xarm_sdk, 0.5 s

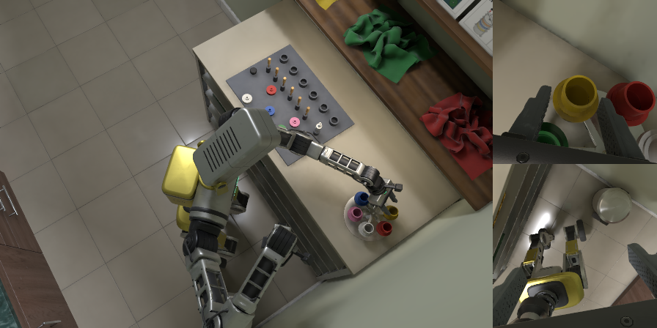R 280 -189 473, 0 0 -100, 0 -100 0, 110. L 715 139 115, 67 -25 -70, -35 -94 -1, 51. Base. Camera 217 -345 1666, -7 32 -95, 97 24 1
right.set_servo_cartesian([280.4, -189.3, 473.2, -180.0, 0.0, 0.0])
right.set_gripper_position(850)
left.set_servo_cartesian([714.8, 139.2, 115.3, -179.5, -45.2, -20.9])
left.set_gripper_position(395)
base.move(0.0, 0.0, 0.0)

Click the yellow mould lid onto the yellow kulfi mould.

right.set_servo_cartesian([280.1, -189.2, 473.1, -180.0, 0.0, 0.0])
left.set_servo_cartesian([628.0, 214.8, 134.6, -179.6, -44.0, -19.7])
left.set_gripper_position(419)
base.move(-0.1, 0.0, 0.0)
